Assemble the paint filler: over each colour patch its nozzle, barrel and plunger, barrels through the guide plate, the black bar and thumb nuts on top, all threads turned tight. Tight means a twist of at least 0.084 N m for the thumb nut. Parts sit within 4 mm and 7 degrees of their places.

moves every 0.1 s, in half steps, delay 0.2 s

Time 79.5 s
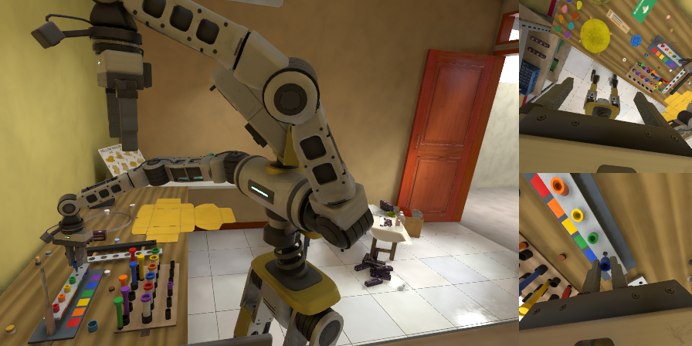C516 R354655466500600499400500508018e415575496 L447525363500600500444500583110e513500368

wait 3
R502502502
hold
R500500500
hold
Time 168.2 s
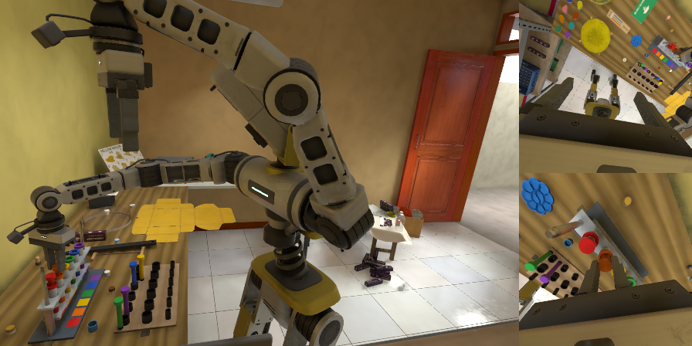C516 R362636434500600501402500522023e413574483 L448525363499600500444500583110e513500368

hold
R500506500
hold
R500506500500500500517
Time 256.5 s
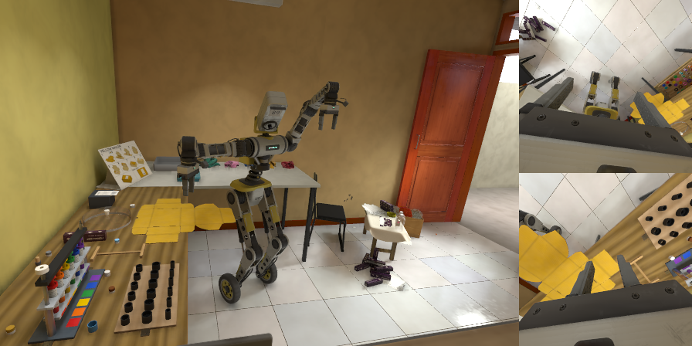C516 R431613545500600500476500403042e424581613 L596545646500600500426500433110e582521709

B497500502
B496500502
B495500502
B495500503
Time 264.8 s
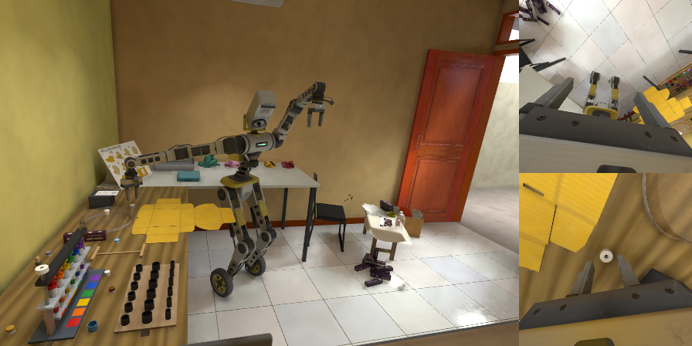C516 R325668646500600500440500420042e389601677 L584545674500600500434500425110e563521736

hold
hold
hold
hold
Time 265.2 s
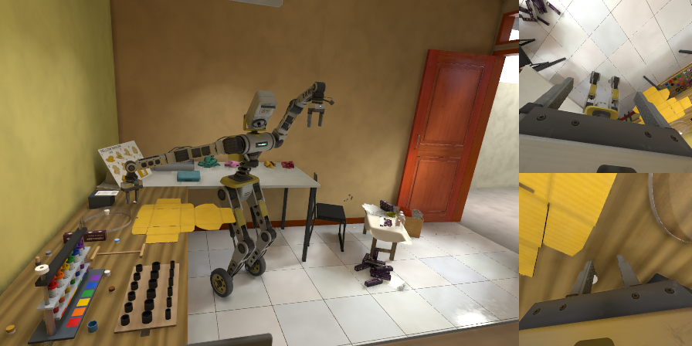C516 R325670646500600500440500420042e390601677 L584545674500600500434500425110e563521736

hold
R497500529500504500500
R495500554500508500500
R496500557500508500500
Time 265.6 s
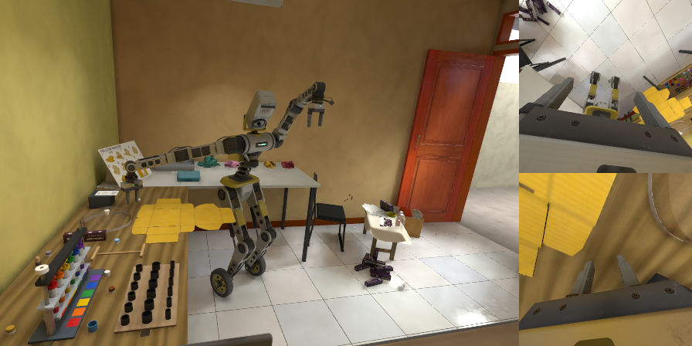C516 R325670646500600500440500420042e389601679 L584545674500600500434500425110e563521736

R498500540500506500500
R498500530500504500500e498490525
R498500530500504500500e490462520
R498500532500504500500e488448512
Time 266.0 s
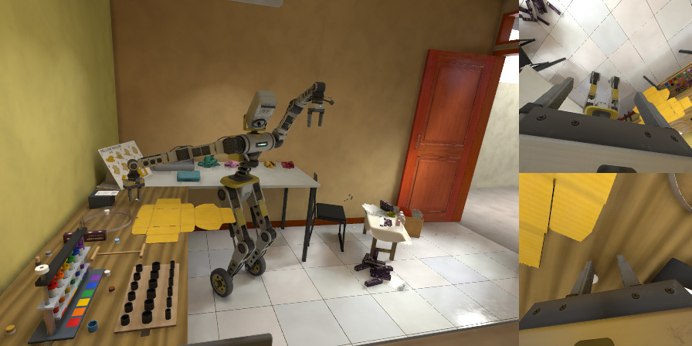C516 R325670657500600500435500424042e389601687 L584545674500600500434500425110e563521736

R496500540500506500500e492452510
R498500540498506499500e494460508
R499500534498506499500e497472507
R499500517e498490504
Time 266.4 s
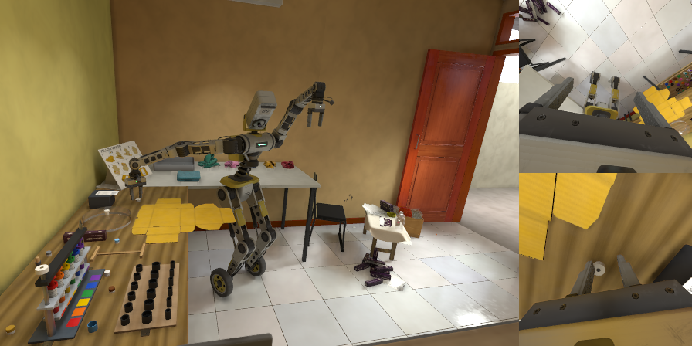C516 R324670665499600500433500426042e388591690 L584545674500600500434500425110e563521736

Re498500499
hold
hold
R500514504500510500500
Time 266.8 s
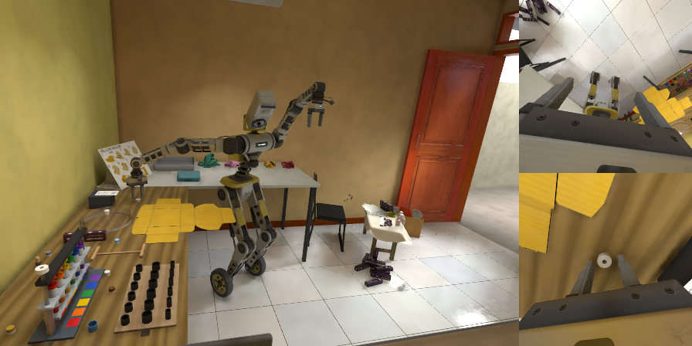C516 R324670668500600499431500427042e388589690 L584545674500600500434500425110e563521736

R499530508500516500500
R500536506501512498500
R499530502
R500518500
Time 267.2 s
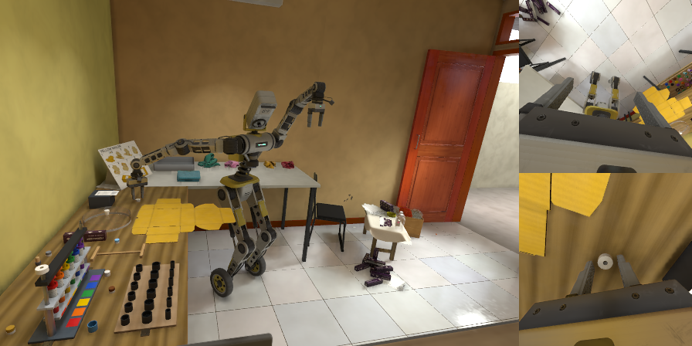C516 R324674669500600499426500432042e388594689 L584545674500600500434500425110e563521736

hold
hold
hold
R500504500500500500481
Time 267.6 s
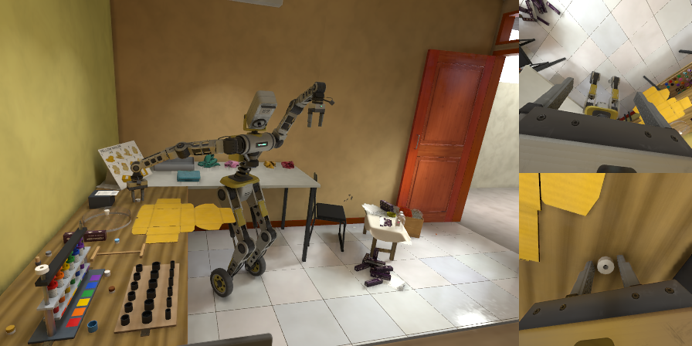C516 R324677669500600500426500433041e388596687 L585545674500600500434500425110e563521736

R500496500
R501472498
R502444494500498500500e497442518
R508424482500494500493e494422510
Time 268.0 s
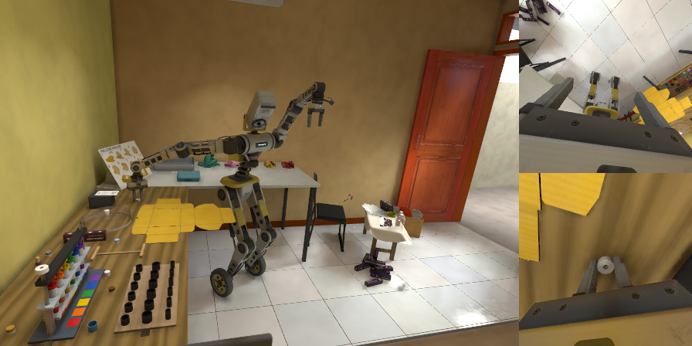C516 R324674669500600500425500433028e388593689 L584545674500600500434500425110e563521736

R515420465500486500500e498418499
R520428441500476500500
R527442425500468500500
R531452415500464500500
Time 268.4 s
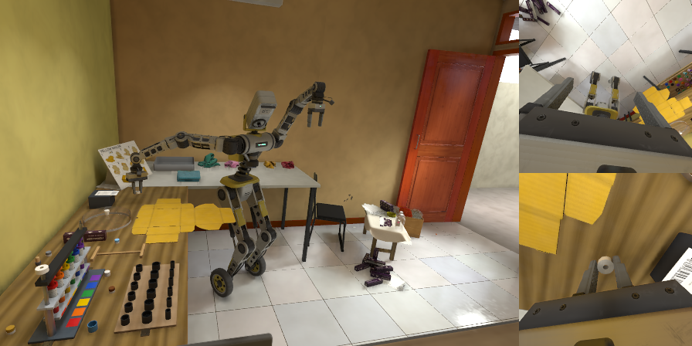C516 R326658662500600500433500426028e388577689 L584545674500600500434500425110e563521736

R532454412500462500500
R533454410499462497500
R536456409498462499500e505472457
R540458410500464500500e510470456
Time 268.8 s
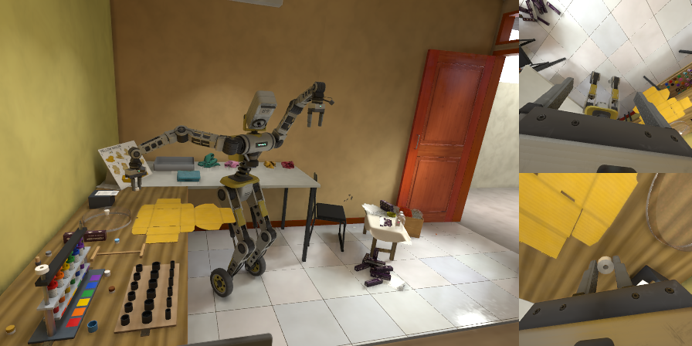C516 R333648643500600500456500410028e388569683 L584545674500600500434500425110e563521736

R543458412500466500500e510474456
R549458414500466500500e511476459
R552458416498466499500e512476462
R556460417498468499500
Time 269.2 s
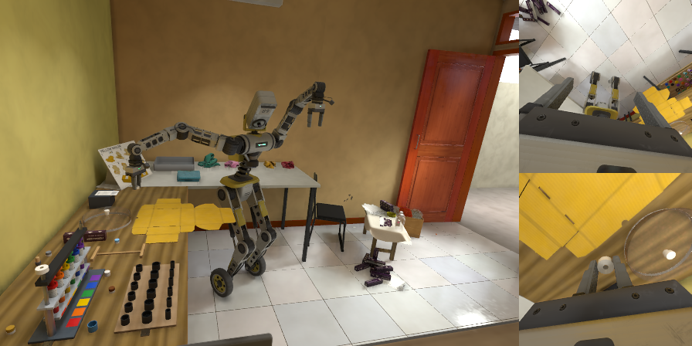C516 R343638623500600500482500402028e391563673 L584545674500600500434500425110e563521736

R557462420500470500500
R562464420500470500500
R563466422500470500500
R565466423498470499500e518488456
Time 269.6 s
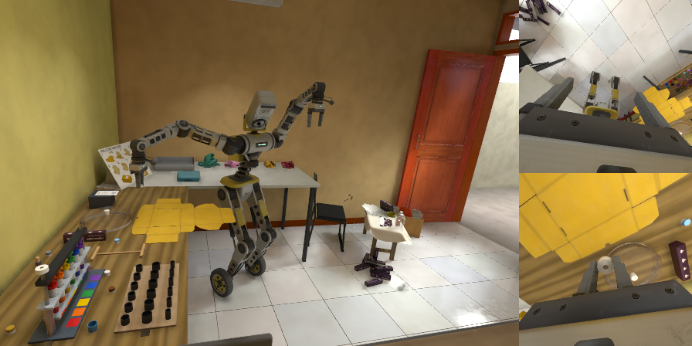C516 R356630605500600500505500400028e394559665 L584545674500600500434500425110e563521736

R568466424498472499500e521488455
R572468426500472500500e521492455
R573470429500472500500e521498455
R576472432500472500500e523500455
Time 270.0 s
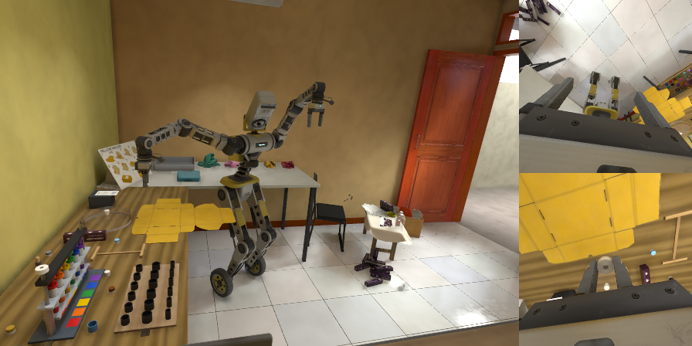C516 R371623589500600500527500404028e398557655 L584545674500600500434500425110e563521736

R579474435498472499500e523500455
R583474437498472499500
R580478444500472500500
R551488467500482500500
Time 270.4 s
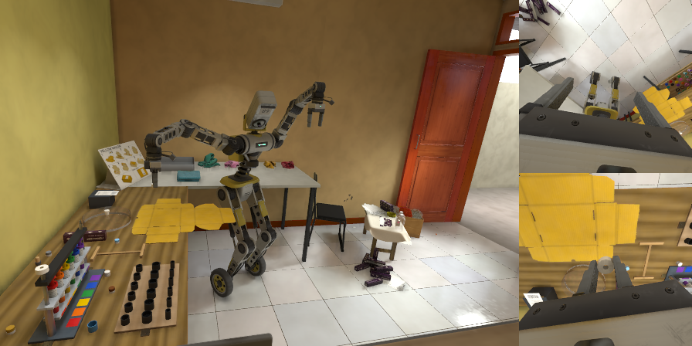C516 R388617575500600500547500412028e403557645 L584545674500600500434500425110e563521736

R517496490
hold
hold
R540494478500488500500
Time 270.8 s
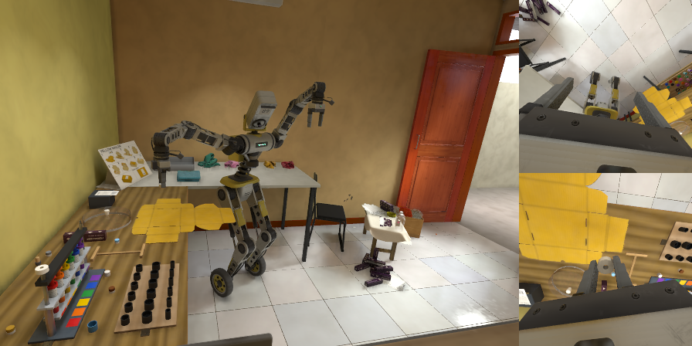C516 R394615570500600500554500416028e405558642 L584545674500600500434500425110e563521736

R579486457500474500500
R597486454500468500500e530510458
R598486456500468500500e535510458
R599488461500468500500e537512457
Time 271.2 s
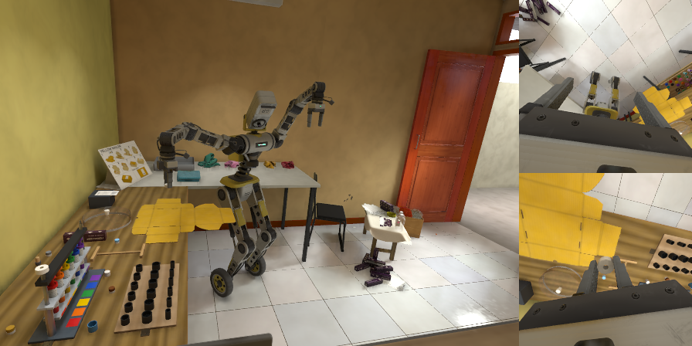C516 R408613563500600500566500425028e409559636 L584545674500600500434500425110e563521736

R602492464499470497500e540506460
R604494470499470497500e545496465
R604492474498470499500e551486467
R607492477498468499500e555478471
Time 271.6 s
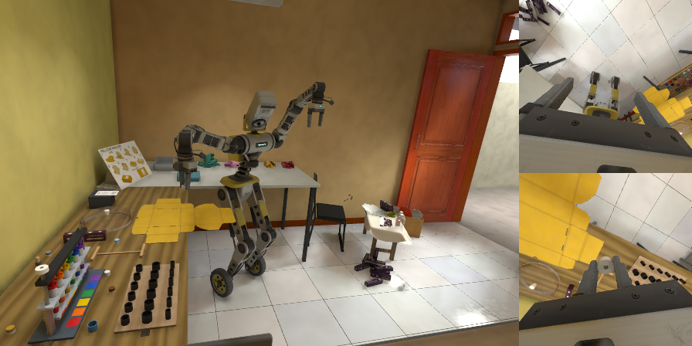C516 R430611556500600501582501442028e418560627 L584545674500600500434500425110e563521736

R609494483499468497500
R611496488499468497500
R609496493498468499500
R600494498498466499500
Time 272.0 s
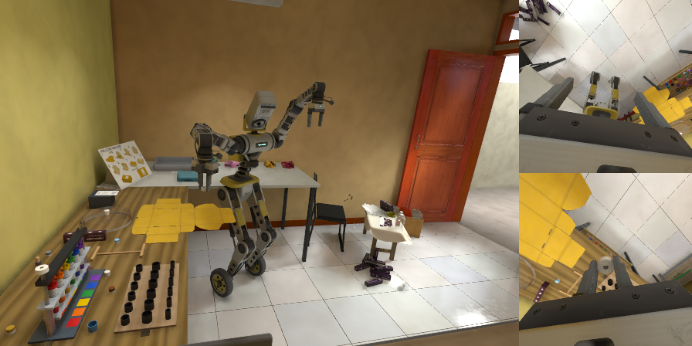C516 R453610552500600500593500463028e431556621 L584545674500600500434500425110e563521736

R592496504501464498500
R586498506501464498500
R586498508500464500500
R586498512500462500500
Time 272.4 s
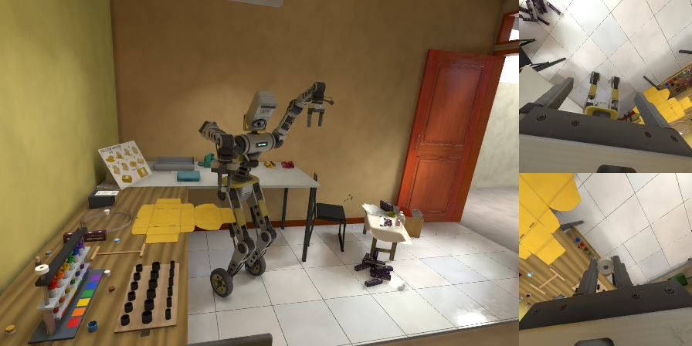C516 R473610553500600500599500489028e442553618 L584545674500600500434500425110e563521736

R586498516500462500500
R585498520499464497500
R586498523498464499500e546488500
R585500525500464500500
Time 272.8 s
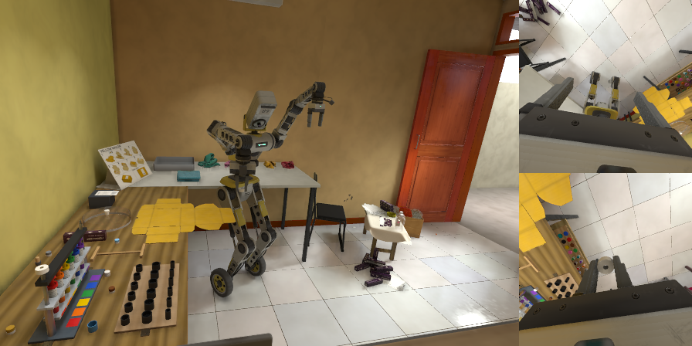C516 R492610556500600500599500517028e452551616 L584545674500600500434500425110e563521736

R587500525500464500500
R583500524501464498500e547508496
R578498522501466498500e544514494
R560500516500474500500e533516494
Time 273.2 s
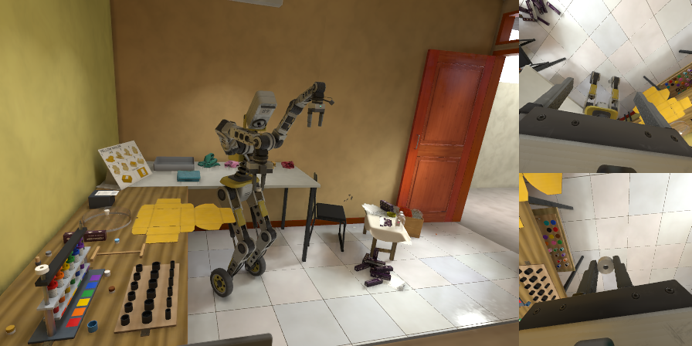C516 R511610562500600500590500543028e463551616 L584545674500600500434500425110e563521736

R540500512500482500500
R519500506
hold
hold
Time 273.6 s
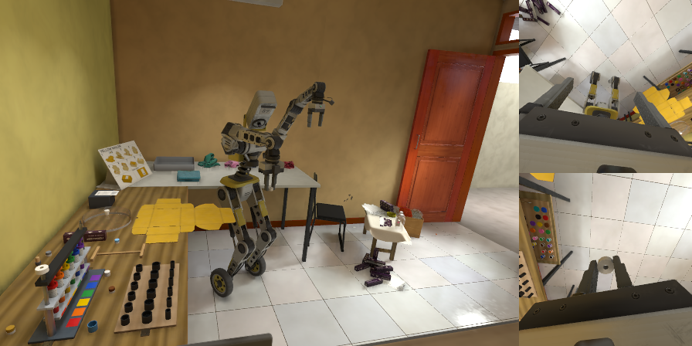C516 R520609564500600500583500556028e469553615 L584545674500600500434500425110e563521736

hold
B504500499
B517500497
B533500494
B544500492
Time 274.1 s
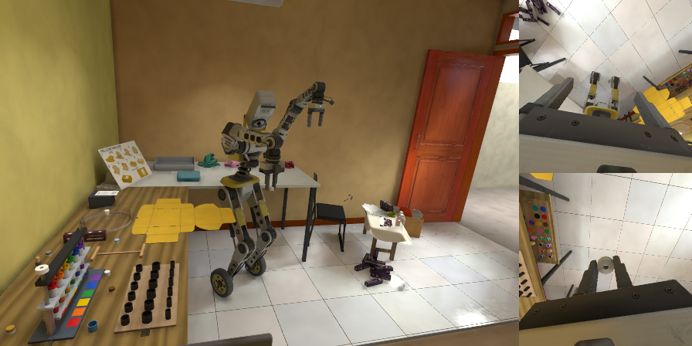C516 R521609563501600500583500555028e471553614 L585545673501600499433500425110e565521734

B546500492
B539500493
B524500496
B508499498
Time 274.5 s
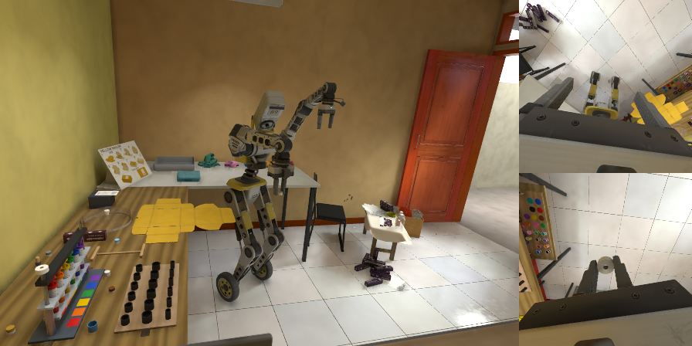C516 R532610549500600501585500553028e482553602 L599545657500600500432500427110e579521720

B503499496
B507500490
B515500484
B521500479
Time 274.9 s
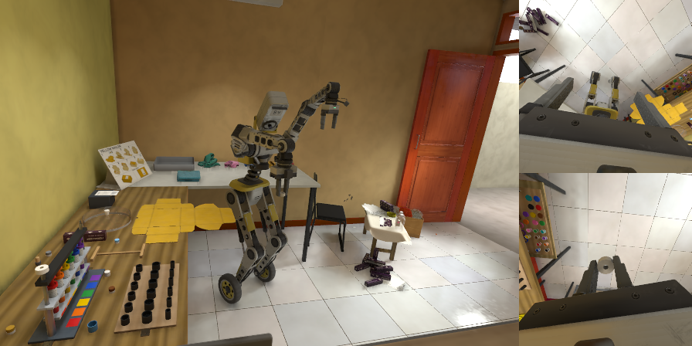C516 R531609547500600500585500552028e482553599 L599545654500600499430500428110e581521716

B527500474
R498500499 L498500499 B532499468
B537499463
B542498458
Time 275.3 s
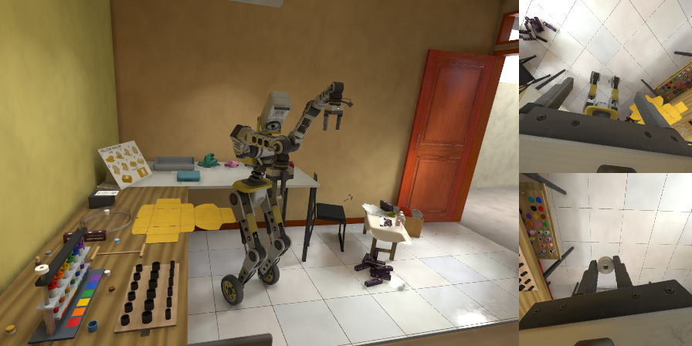C516 R526609537500600500589500545028e481553594 L602545639500600500425500434110e589521702

B546498454
L500500498 B550498450
R498502500 B554497446
B558497442
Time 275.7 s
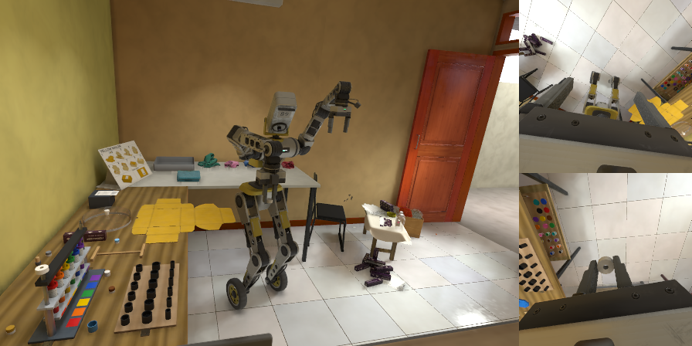C516 R514609522500600500595500533028e478553584 L604545611500600500417500445110e599521677

B561497438
B564496435
B567495433
L498500498 B569495431
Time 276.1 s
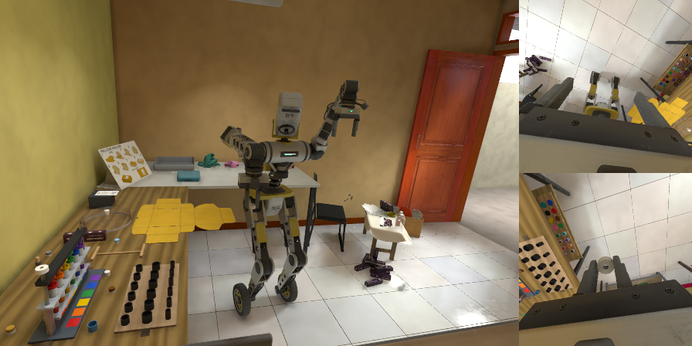C516 R495609504500600500599500514028e471553572 L600545575500600500408500461110e607521640

B570496428
B572495427
L498500500 B573495426
B574495426
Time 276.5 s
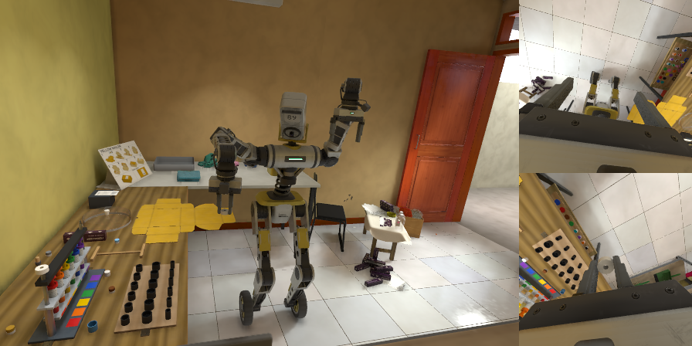C516 R469609488500600500600500493028e460553559 L587545535500600500402500482110e608521597

R498500501 B574495425
B574495425
B573495426
B572495427
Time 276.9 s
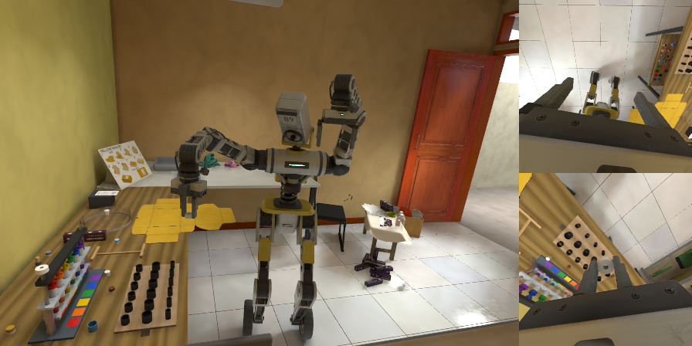C516 R439609477500600500596500471028e446553549 L565545496500600500400500504110e599521552

B571495428
B569495430
B567496433
B564496435
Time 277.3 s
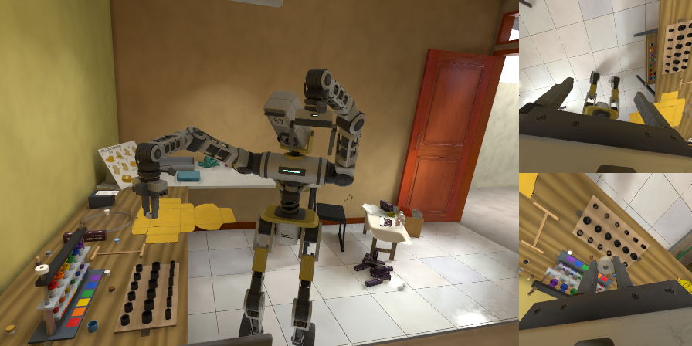C516 R409609474500600500587500450028e431553543 L535545465500600500403500526110e581521512

B561497438
R500500500 B558497442
B554497446
B550498449
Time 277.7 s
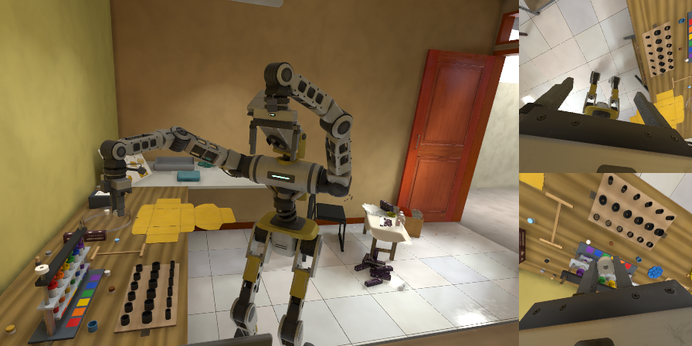C516 R382610476500600500576500435028e418553539 L505545444500600500410500544110e559521481

B546498453
B542498458
B537499463
R500500500 B532499468
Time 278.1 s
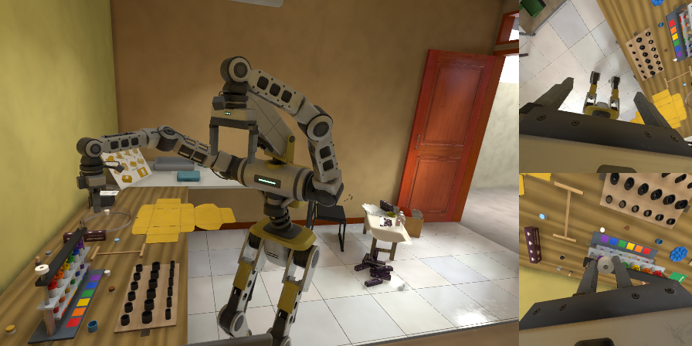C516 R363609481500600500566500425028e407553539 L480545432500600500417500556110e538521461

L504498500 B526499473
B521500478
B516500484
R504498497 B511500489
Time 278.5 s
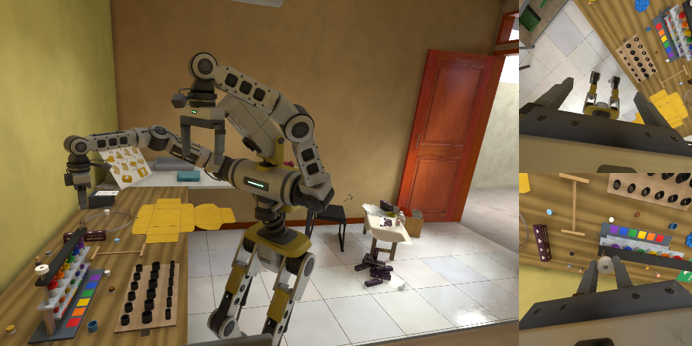C516 R351610486501600500559500419028e400553539 L464545427500600500422500563110e525521451

hold
L502500501
hold
R500500500
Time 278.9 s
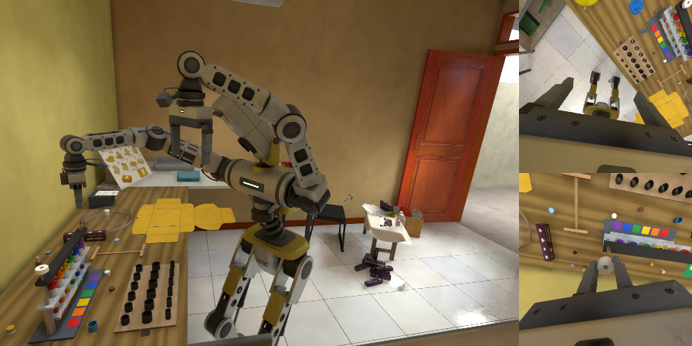C516 R349609487500600500558500418028e399553539 L460545425500600500424500565110e522521448

hold
hold
hold
R502522496500496500500
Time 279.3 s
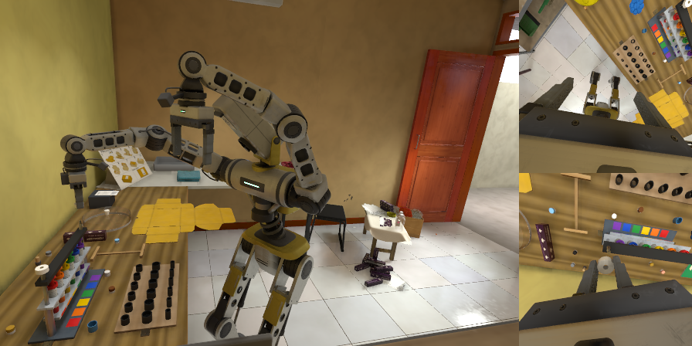C516 R349610487500600500558500418028e399553539 L461545425500600500424500564110e522521448

R501546492500492500500
R501556492500492500500
R501548492500492500500
R502534495
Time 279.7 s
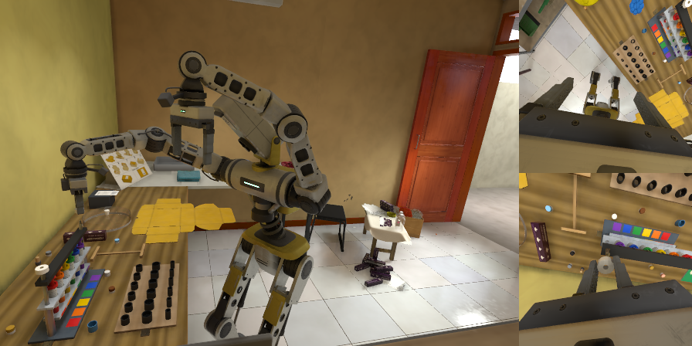C516 R350617485501600500561500421028e398556539 L461545425500600500424500564110e522521448

R501520498
R498516499
R500516500500508500500
R500510500500544500500
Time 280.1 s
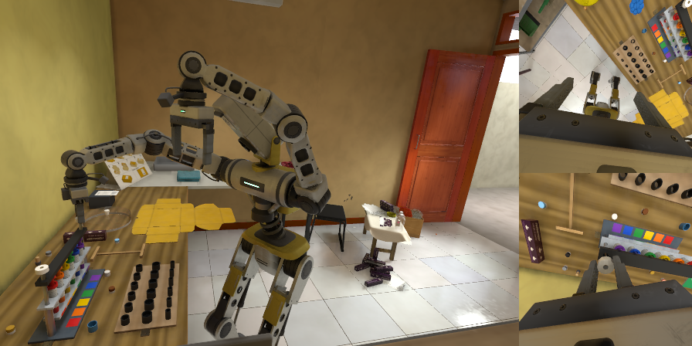C516 R350623485500600500563500422028e397558538 L461545425500600500424500565110e522521448

R500504500499582502500
R500504500499602502500
R500504500500606500500
R500504500500606500500e507486490
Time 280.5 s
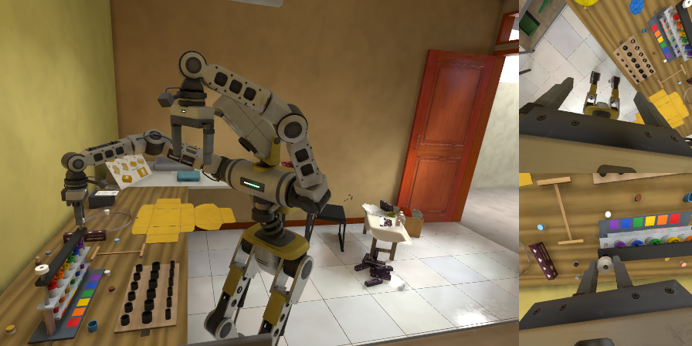C516 R350624485500600500517500401028e397557538 L461545425500600500424500565110e522521448

R499504502500608500500
R501504503500608500500
R501504503500606500500e501500503
R501504503500606500500
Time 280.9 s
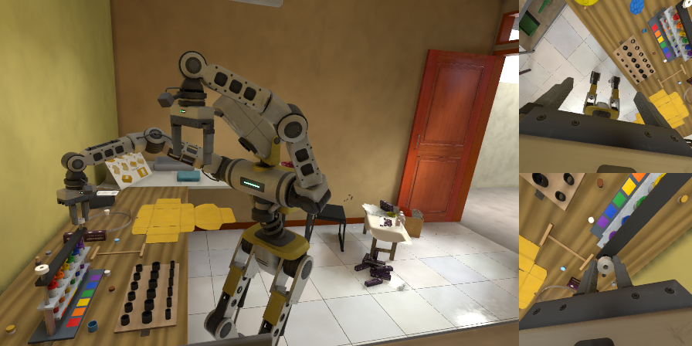C516 R350624484500600500442500418028e399555536 L461545425500600500424500564110e522521448

R501504503500608500500e498504505
R501504503500608500500
R503504503498606499500e498500505
R503504503500606500500
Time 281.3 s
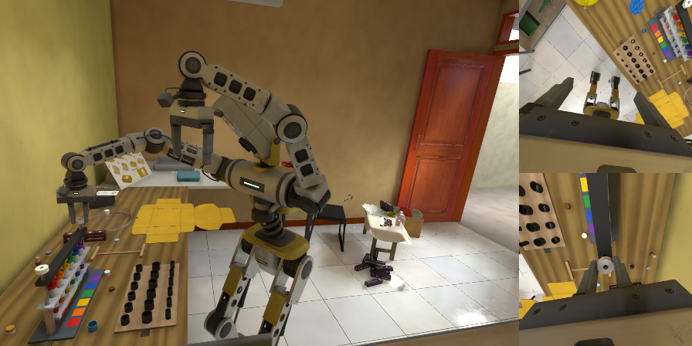C516 R350624484500600500401500484028e398555536 L461545425500600500424500565110e522521448

R503504503501606498500
R503504503501606498500e499504506
R505504504500608500500
R505504502498608499500e499500508
